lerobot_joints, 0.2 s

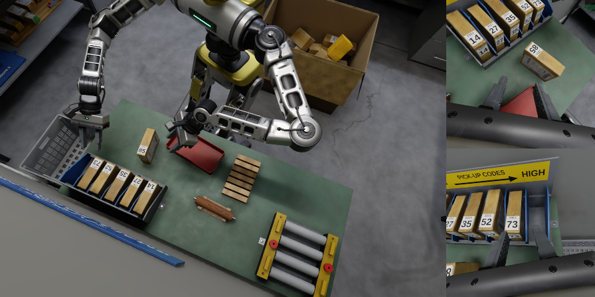R joints 58 30 -63 85 -134 51 21, 620 -78 140, 63 37 -68, 51 -86 0, 41. L joints 78 60 -92 130 -128 55 44, 429 134 161, 50 -35 -79, -58 -81 0, 46. Torso joints 440. Base. Camera 608 490 987, -32 -23 -92, -66 75 4
{"right_j1.pos": 58.2, "right_j2.pos": 29.9, "right_j3.pos": -63.4, "right_j4.pos": 85.3, "right_j5.pos": -133.8, "right_j6.pos": 51.3, "right_j7.pos": 21.3, "right_grip.pos": 37, "left_j1.pos": 78.1, "left_j2.pos": 60.1, "left_j3.pos": -91.8, "left_j4.pos": 130.0, "left_j5.pos": -127.8, "left_j6.pos": 55.3, "left_j7.pos": 44.2, "left_grip.pos": 42, "t1.pos": 439.6, "forward.pos": 0.0, "left.pos": 0.0, "turn_left.pos": 0.0}

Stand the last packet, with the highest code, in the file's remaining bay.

{"right_j1.pos": 60.8, "right_j2.pos": 33.3, "right_j3.pos": -62.9, "right_j4.pos": 83.4, "right_j5.pos": -120.4, "right_j6.pos": 49.4, "right_j7.pos": 6.8, "right_grip.pos": 37, "left_j1.pos": 76.1, "left_j2.pos": 52.0, "left_j3.pos": -90.0, "left_j4.pos": 130.1, "left_j5.pos": -136.1, "left_j6.pos": 65.8, "left_j7.pos": 61.0, "left_grip.pos": 42, "t1.pos": 439.5, "forward.pos": -0.1, "left.pos": 0.1, "turn_left.pos": 0.0}
